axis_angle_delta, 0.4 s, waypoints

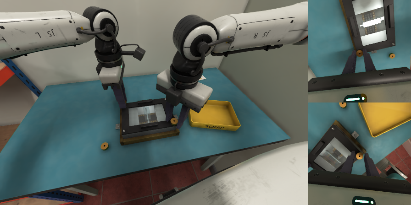R 331 -173 74, 0 0 -100, -88 -47 -1, 34. L 480 -27 74, 0 0 -100, -96 28 0, 24. Base. Camera 144 -28 406, 64 -24 -73, -36 -93 0

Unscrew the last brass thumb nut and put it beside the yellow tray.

right position: 0.0 0.0 0.0; rotation: 0.00 0.01 -1.00 50.6
left position: 0.1 0.0 0.0; rotation: 0.00 0.00 1.00 50.5; gripper: 1.4
